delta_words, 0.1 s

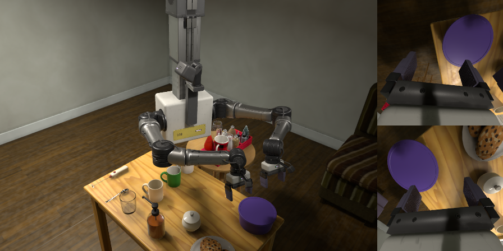R 242 919 965, 12 97 -23, -89 0 -45, 94. L 416 920 1052, 11 97 -23, -89 0 -45, 94. Base. Camera 1118, 1 51 86, 100 -2 0

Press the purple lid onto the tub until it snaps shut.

done
